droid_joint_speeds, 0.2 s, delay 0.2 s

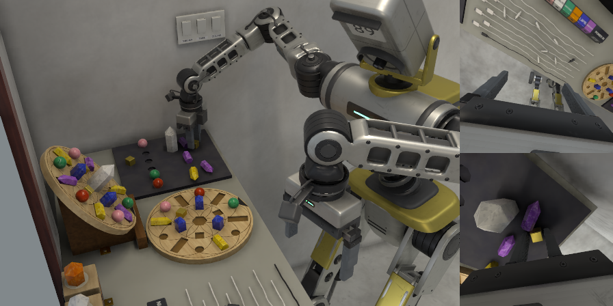R joints 73 114 -100 104 -89 64 -129, 202 -573 832, 0 -1 -100, -88 -47 0, 31. L joints 128 38 -109 83 -62 99 -137, 470 210 1130, 0 0 -100, 0 -100 0, 110. Torso joints 386. Base. Camera 931 624 1728, -49 -67 -56, -80 60 -3

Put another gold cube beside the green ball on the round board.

[0.00, 0.00, 0.00, 0.00, 0.00, 0.00, 0.00, 1.00, 0.00, 0.00, 0.00, 0.00, 0.00, 0.00, 0.00, 0.00, 0.000, 0.000, 0.000, 0.00]
